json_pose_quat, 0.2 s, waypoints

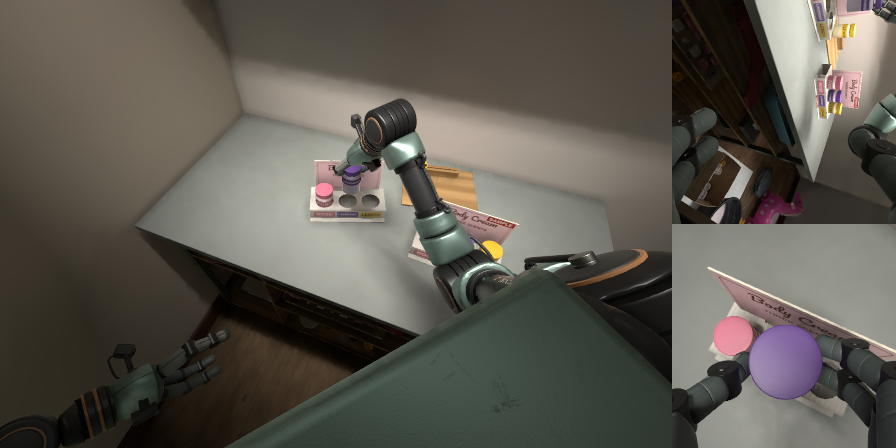R 589 -316 951, 50 1 -87, 2 -100 0, 42, tips 0 -30 145, 12 30 146, -12 28 146. L 315 108 919, 18 -87 -47, 4 -47 88, 100, tips 0 59 145, 12 -58 147, -12 -58 147. Base. Camera 119 -32 1464, 52 -26 -81, -45 -89 0
{"right": {"position": [0.589, -0.316, 0.951], "rotation": [0.003, -0.966, -0.007, -0.257], "gripper": 0.042, "thumb": [0.000, -0.030, 0.145], "index": [0.012, 0.030, 0.146], "middle": [-0.012, 0.028, 0.146]}, "left": {"position": [0.315, 0.108, 0.919], "rotation": [0.512, 0.854, 0.063, 0.069], "gripper": 0.100, "thumb": [0.000, 0.059, 0.145], "index": [0.012, -0.058, 0.147], "middle": [-0.012, -0.058, 0.147]}, "base": [0.000, 0.000, 0.000]}

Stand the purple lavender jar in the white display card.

{"right": {"position": [0.592, -0.311, 0.920], "rotation": [0.002, -0.966, -0.004, -0.258], "gripper": 0.027, "thumb": [0.000, -0.008, 0.138], "index": [0.012, 0.012, 0.142], "middle": [-0.012, 0.012, 0.141]}, "left": {"thumb": [0.000, 0.059, 0.146]}}
